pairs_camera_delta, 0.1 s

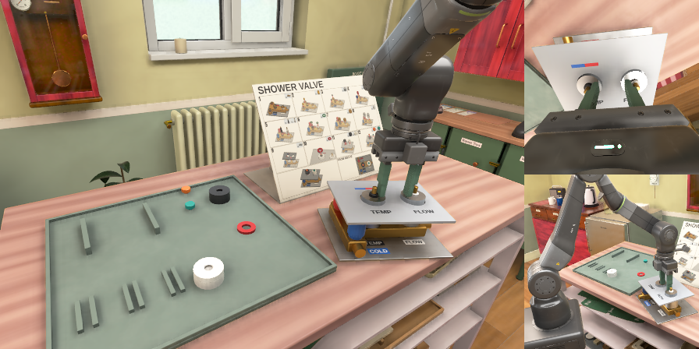R 272 31 647, -3 89 45, 100 -1 7, 46. Base. Camera 418, 3 -89 -45

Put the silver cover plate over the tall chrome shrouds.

position x=+1 y=-4 z=-2 rotation rx=+0.0 ry=-0.1 rz=+0.1 grip=+5 | base forward=+0 left=+0 turn_left=+0.0
